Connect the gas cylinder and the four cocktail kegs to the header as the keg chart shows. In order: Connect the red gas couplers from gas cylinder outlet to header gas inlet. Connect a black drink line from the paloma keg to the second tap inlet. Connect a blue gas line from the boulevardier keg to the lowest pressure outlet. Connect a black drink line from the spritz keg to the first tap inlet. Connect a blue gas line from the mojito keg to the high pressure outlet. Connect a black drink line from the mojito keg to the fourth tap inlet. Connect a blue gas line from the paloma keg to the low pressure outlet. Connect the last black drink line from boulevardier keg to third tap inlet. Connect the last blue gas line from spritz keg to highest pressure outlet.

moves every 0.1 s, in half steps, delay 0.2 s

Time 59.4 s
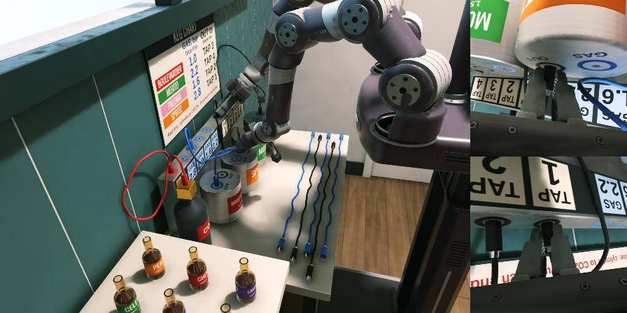C532 R478627533428566479527500404013e552530530 L498648503456566561419500442014e536542456

hold
hold
R503496497 L503496497
hold
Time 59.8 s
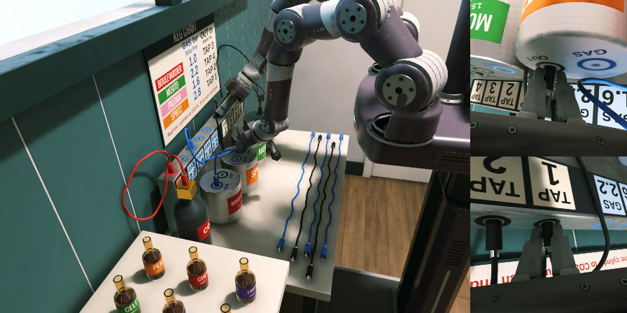C532 R477627533429567479527499404013e552530530 L498648503457567560419500442013e536541456

hold
hold
hold
hold
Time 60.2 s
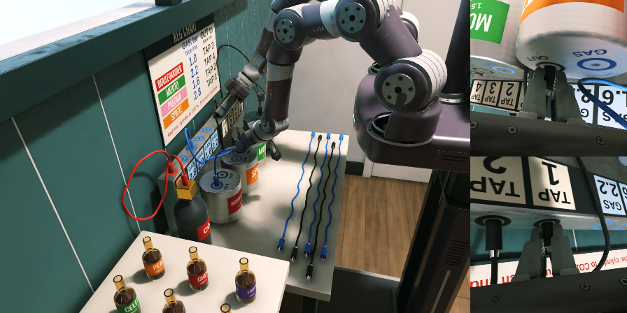C532 R477627533429567480527500404013e552529530 L498648503457567560419500441013e536541456

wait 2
R503496497500500500521 L503498497500500500521
hold
R503498497
L501500498
R504496500 L501498496
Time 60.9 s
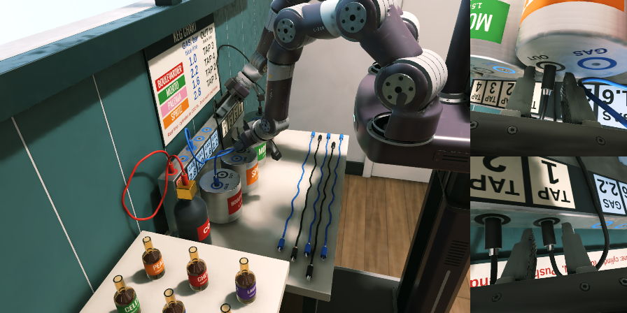C532 R478627533429567480527500404034e552529530 L499648503457567560419500442034e536541456

R516478502 L508488486
R535454503 L517478472
R565428497 L533466455
R588414489 L543458444
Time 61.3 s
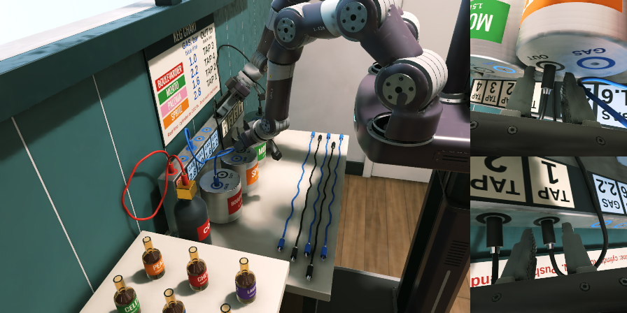C532 R481623534429567480527500404034e554525530 L500646501457567560419500441034e536539454

R599410478 L550456438
R601418471 L551458436
R608428469 L554466437
R607444473 L555474442
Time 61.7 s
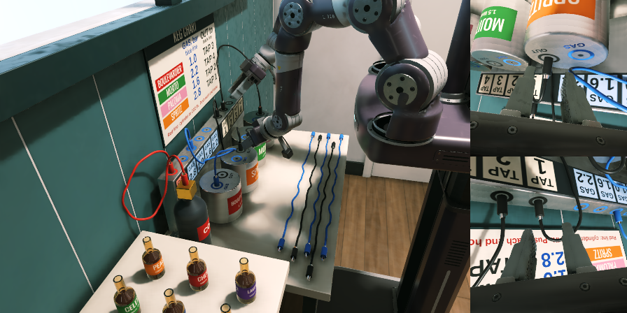C532 R497607532428567480527500404034e570506526 L508638490457567560419500441034e540529448

R589466481 L547486456
R563486488 L534494473
R532498495 L518500488
R511500498
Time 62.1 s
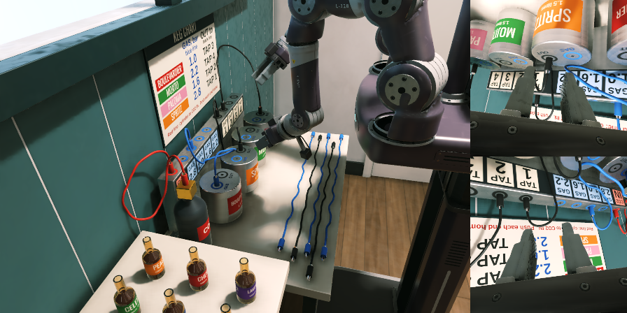C532 R518597527428567480527500404034e583496522 L519633479457567560419500441034e543525445

hold
R501500498500500500500
hold
R503498497
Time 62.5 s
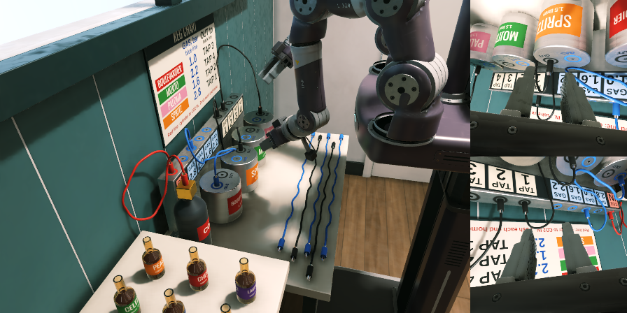C532 R519597527429567480527500404034e584496522 L519633479457567560419500441034e543525445

hold
L501498498
R512488502 L502504490498500495500
R529472507 L506512479492500486500
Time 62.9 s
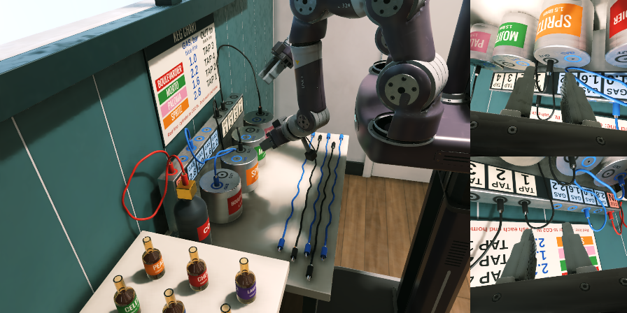C532 R520597527429567480527500404034e584496522 L519633479457567560419500441034e543525445

R556452515 L511526461482504474500
R585434524 L516540442473508464500
R600460535505502491500 L519546430465512463500
R603508544514504480500 L518546426458516464500
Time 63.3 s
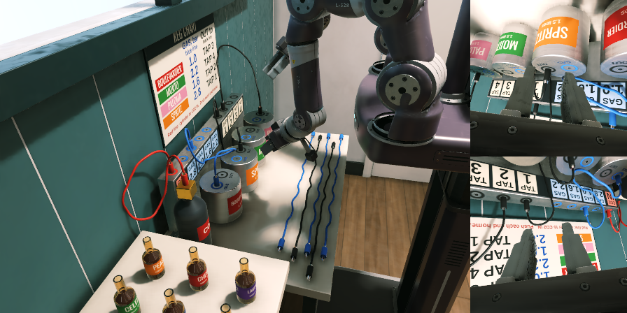C532 R527591530428567480527500404034e595490519 L521637474467577555418506443034e538523441

R586562548523500464500 L515544429454520469500
R567596548528494451500 L513540432452524475500
R552612542529486443500 L512536436453528482500
R548612538531482441500 L511534440454532486500
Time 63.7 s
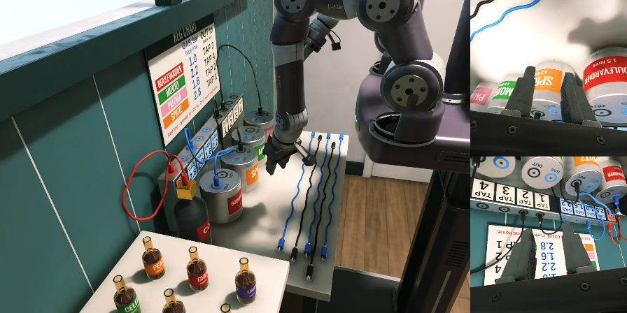C532 R547595539441580489527506404034e598489521 L525647459494595532414511451034e531523439

R548610538532478444500 L509532443452534490500
R548606536532474444500 L508528447453534495500
R548602538532472446500 L507526453454536497500
R546598537533470448500 L507526455453538499500
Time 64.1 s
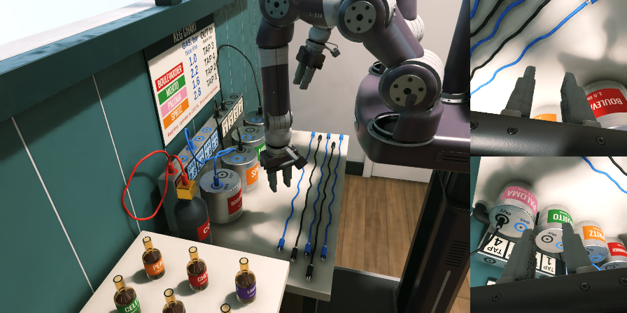C532 R556618547477597502544512411034e583499531 L526654447507600499405506469034e525527446

R542594536534468451500 L505526459455538500500
R542592536536466452500e405608517 L504524463456538502500
R538592536535464454500e406622511 L502524467457540505500
R534592535536462456500 L501524470457542505500
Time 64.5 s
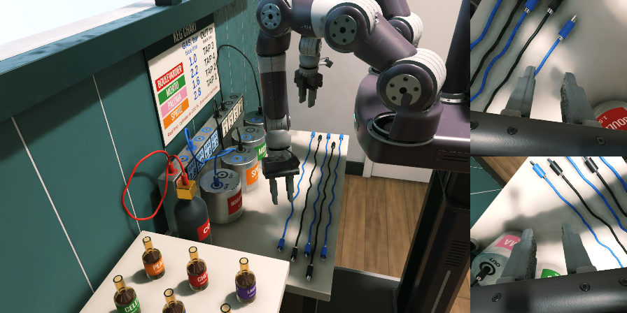C532 R566641557513596526569510428034e564517537 L527660437502593463400501497034e527536457

R529592531537458459500 L501526475461542506500
R524592526538456463500 L500528478462540509500
R517582517527466474500 L501534486474530507500
R510566506 L503540493488514504500
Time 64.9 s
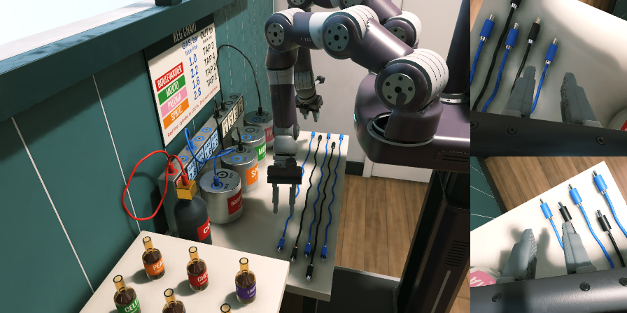C532 R571658563527582550586503449034e549547536 L526664432486581442403500523034e534550468

R505542498505496498500 L504532495497504501500
R501518496 L503518497
hold
hold
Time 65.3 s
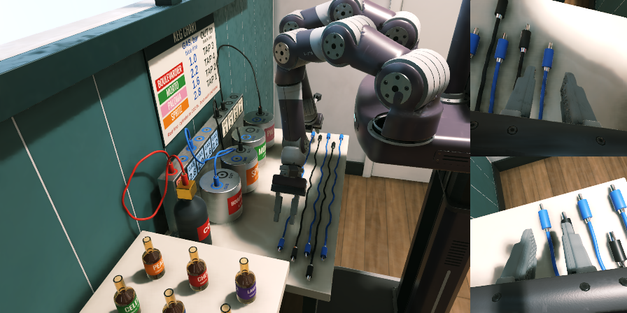C532 R573671565528574561591500459034e547560534 L526671430478574437405500533034e537559470

R502500501500498500495 L500500496502500501494
R505510515 L497508480
R510518530 L491516462
R513522537 L488522453
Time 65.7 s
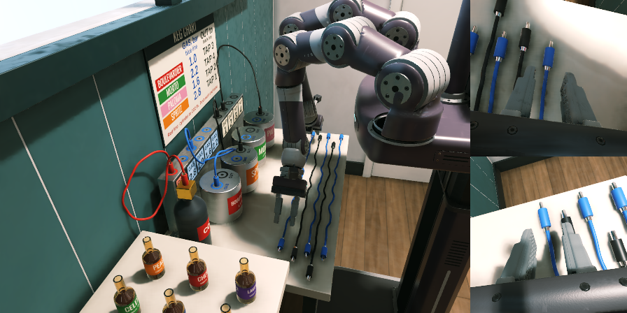C532 R573672566527574561591500460029e548561536 L526672429478575437406500533028e536560469

R512522537502498501500 L488524454499498502500
R509522521 L492524471
R504522506 L498522489
R501516498 L501516498500502500500
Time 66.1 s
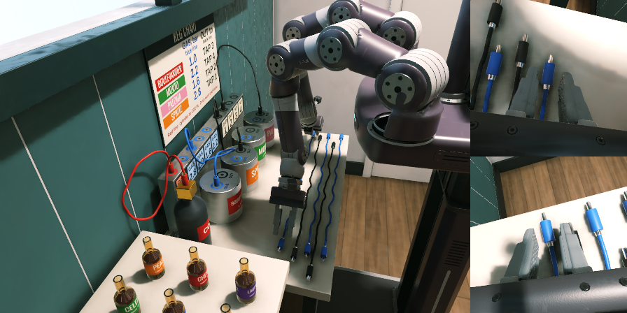C532 R575676573527574561592500460029e552566542 L524677421479575437405500532028e531565463

R501510498 L501510498
R501504498
L501502498
hold
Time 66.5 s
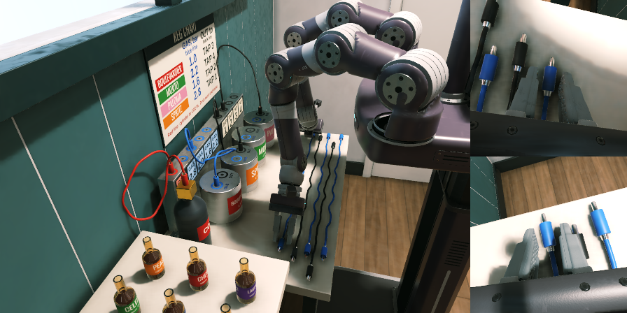C532 R575679573527574562592500460029e553569542 L524680421478574437405500532028e531568463

hold
R501500498500500500471 L500500500500500500472
hold
hold
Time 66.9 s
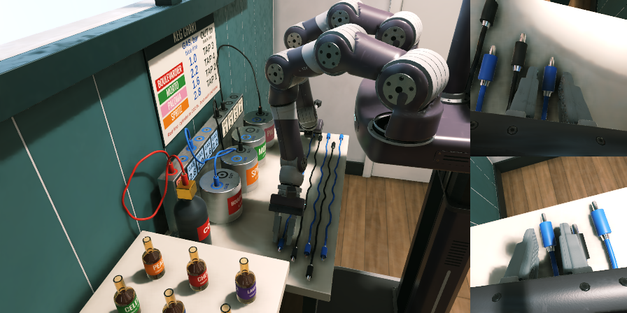C532 R575679573527574562592500460018e553569542 L524680420478574437405500532015e531568463

hold
hold
hold
R500484496 L501480503502498501500
R497464490497502503500 L501456509506496500500
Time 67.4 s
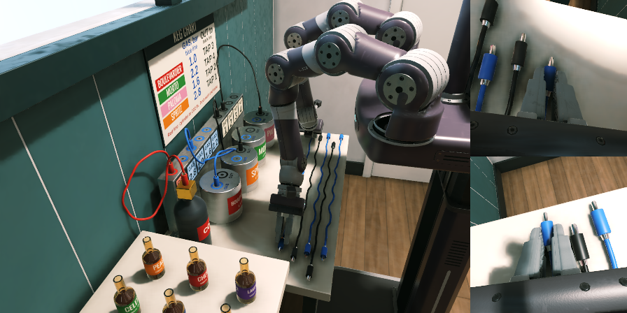C532 R575679573527574562592500460014e553569542 L524680421478574437405500532014e531568463

R489440479486514509500 L495426524522484500500
R480424469473524515500 L487406538538470502500
R464422460465528523500 L472402549549464506500
R448428456465528529500 L457410554552466509500
